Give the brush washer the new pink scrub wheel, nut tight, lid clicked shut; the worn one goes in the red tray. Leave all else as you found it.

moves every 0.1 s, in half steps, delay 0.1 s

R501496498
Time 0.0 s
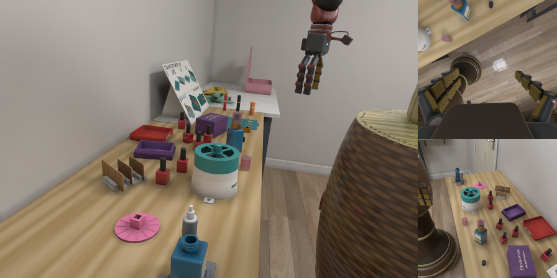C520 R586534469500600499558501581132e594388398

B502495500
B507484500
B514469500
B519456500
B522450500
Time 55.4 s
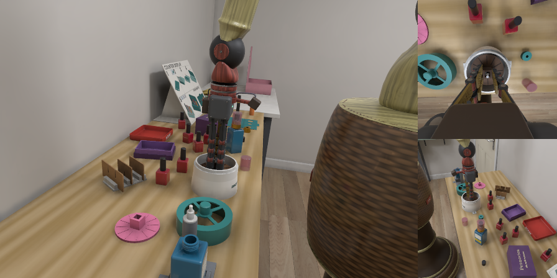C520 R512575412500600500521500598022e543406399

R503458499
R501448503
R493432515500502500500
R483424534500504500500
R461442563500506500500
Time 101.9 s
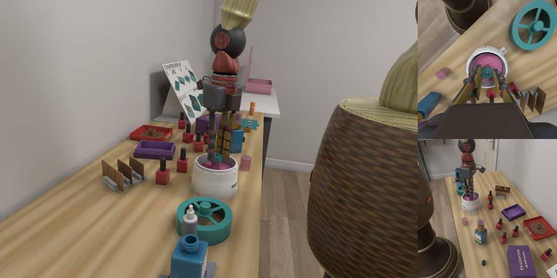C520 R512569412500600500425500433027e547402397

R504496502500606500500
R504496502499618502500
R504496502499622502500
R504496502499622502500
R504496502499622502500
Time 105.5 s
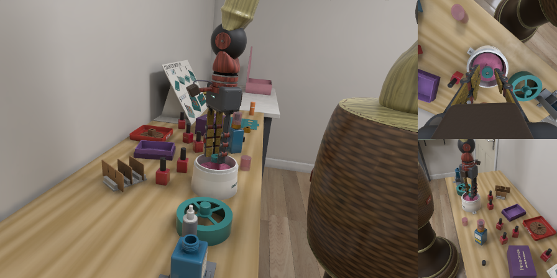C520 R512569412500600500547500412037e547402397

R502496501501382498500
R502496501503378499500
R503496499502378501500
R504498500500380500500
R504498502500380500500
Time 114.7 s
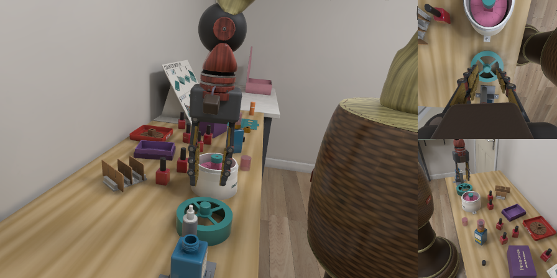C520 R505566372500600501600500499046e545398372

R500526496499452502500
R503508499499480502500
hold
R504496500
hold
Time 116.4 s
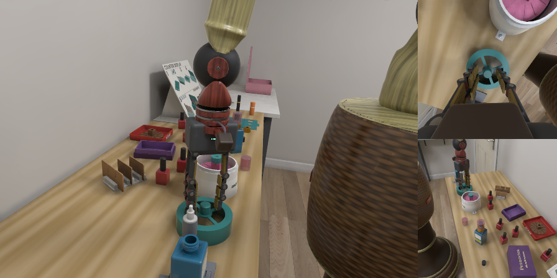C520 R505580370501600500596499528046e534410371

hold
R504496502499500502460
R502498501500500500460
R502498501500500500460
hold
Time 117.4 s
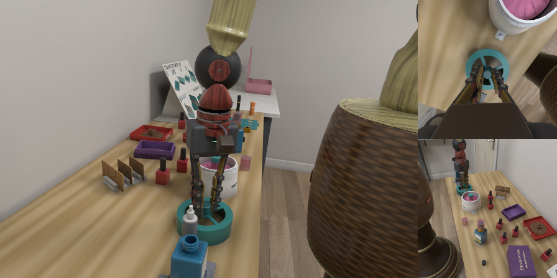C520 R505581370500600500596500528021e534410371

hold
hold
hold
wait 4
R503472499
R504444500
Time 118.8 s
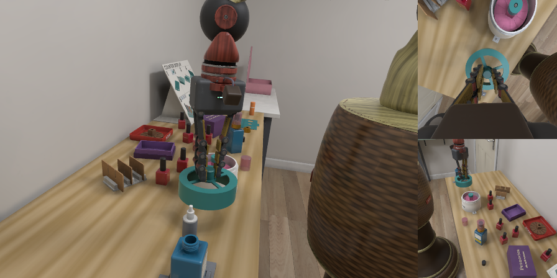C520 R506558373499600500596501528021e548395372

R517460604
R522484617
R521494619
R525504616
R524510609
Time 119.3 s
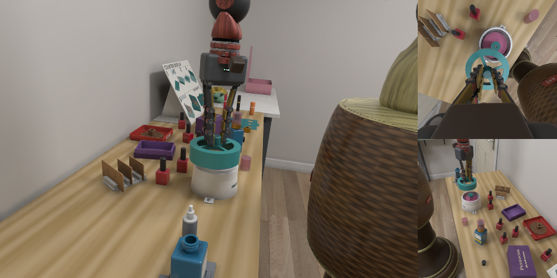C520 R509551399500600499596501528021e557389384

R519526576
R510538542
R505532513
hold
hold
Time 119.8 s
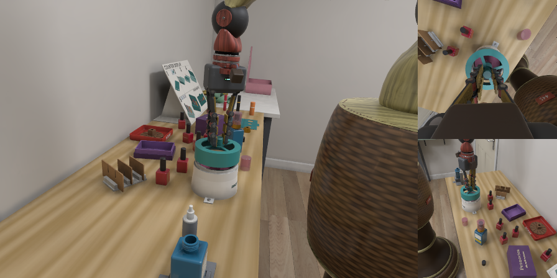C520 R512558412500600500596500528021e554394394

R505496502
R505498502
hold
hold
R500498500
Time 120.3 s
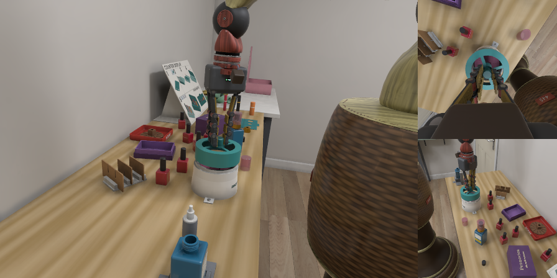C520 R512558412500600500596500528021e554394394

R502498501
hold
hold
R502506501
R502514501
R502520501
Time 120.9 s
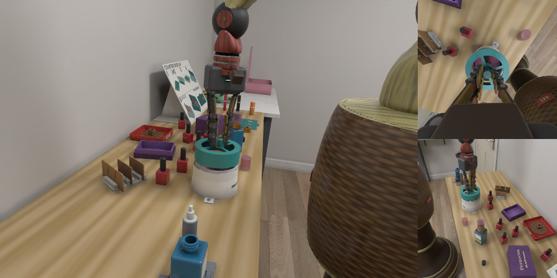C520 R512559412500600500596500528021e553395394

R502516501
R504510500
hold
hold
hold
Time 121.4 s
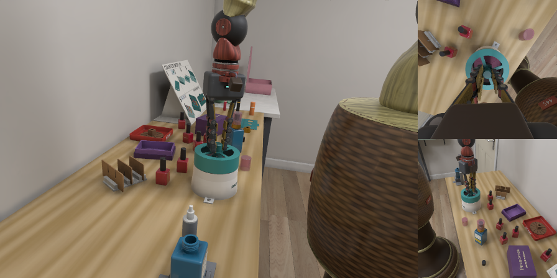C520 R512562413500600500596500528021e551397396

R504512500
R504522500
R504530500
R504536500
R504536502
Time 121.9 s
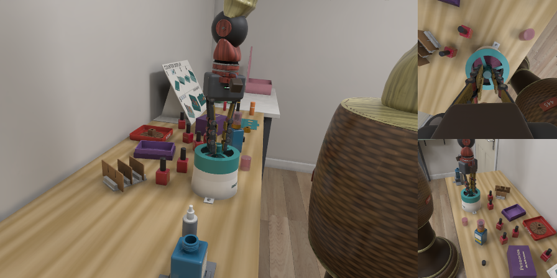C520 R512563413500600500596500528021e550398396

R504532502
hold
hold
R504522500
R504512500
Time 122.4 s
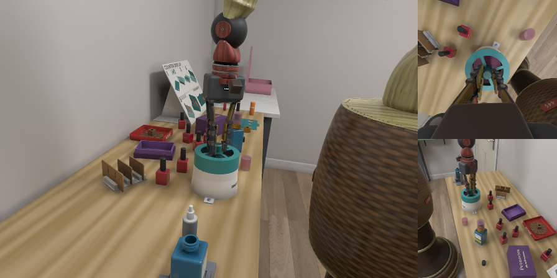C520 R512564413500600500596500528021e549399396

R504502500
R504496500
R504494502
hold
hold
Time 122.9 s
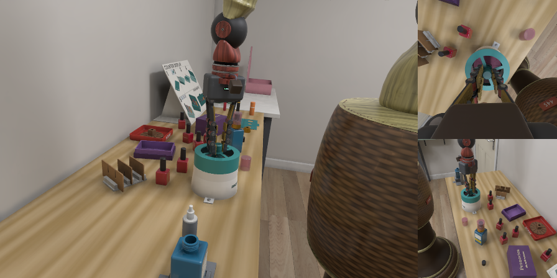C520 R512564413500600500596500528021e550398396

R504494502500500500525
hold
hold
hold
hold
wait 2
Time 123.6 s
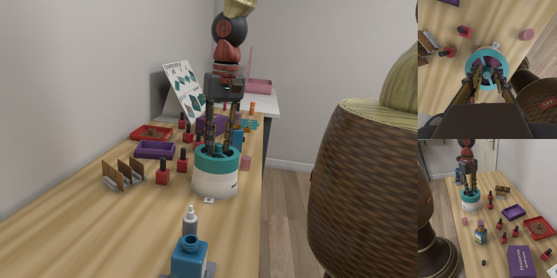C520 R512563413500600500596500528037e550398396

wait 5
R503496499
hold
hold
hold
R504480502
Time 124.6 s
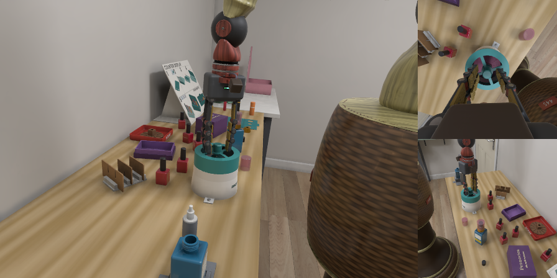C520 R512563412500600500596500528046e550397396

R504458502499500502540
R504432500499500502540
R504416500500500500540
R504408500500500500540
R502408501500500500540
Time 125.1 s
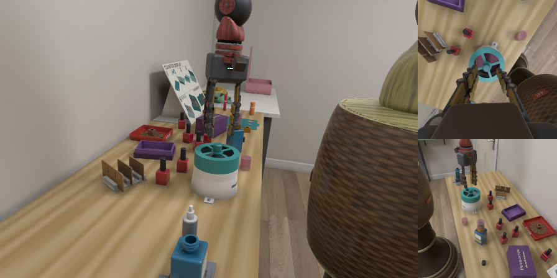C520 R512549413499600500596500528051e558390392

R503426499498500499535
R502444501
R502470501
R502486501501500498500
R502496501
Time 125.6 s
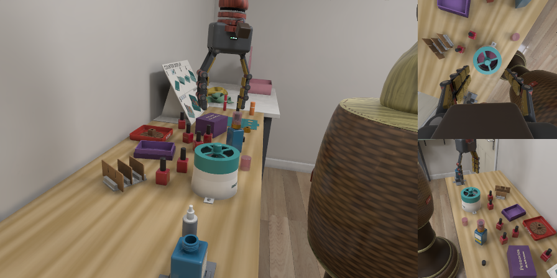C520 R512535412499600500596501528090e570382387

hold
hold
hold
hold
hold
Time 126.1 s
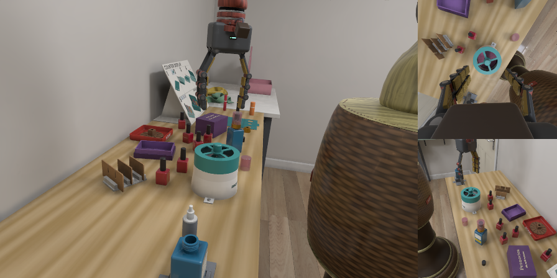C520 R512535412500600500596500528090e569382387

hold
hold
hold
hold
hold
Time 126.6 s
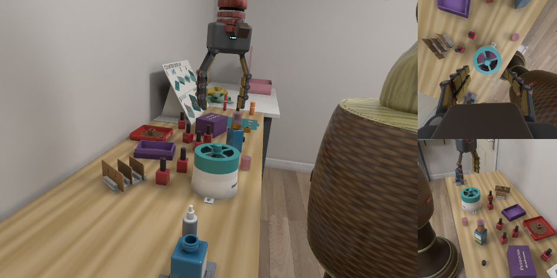C520 R512535412500600500596500528090e569382387

done
